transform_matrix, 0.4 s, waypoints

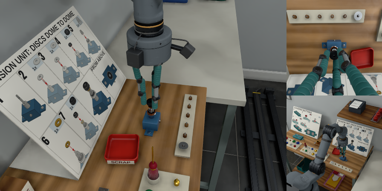R 610 -48 94, 0 0 -100, -67 74 0, 23. Camera 494 448 529, 21 -74 -63, -97 -23 -4
matrix: -0.743 -0.670 0.000 0.610 -0.670 0.743 0.003 -0.048 -0.002 0.002 -1.000 0.094; gripper: 0.023

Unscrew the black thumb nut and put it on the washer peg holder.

matrix: 0.065 -0.998 0.001 0.610 -0.998 -0.065 -0.002 -0.048 0.002 0.000 -1.000 0.096; gripper: 0.014
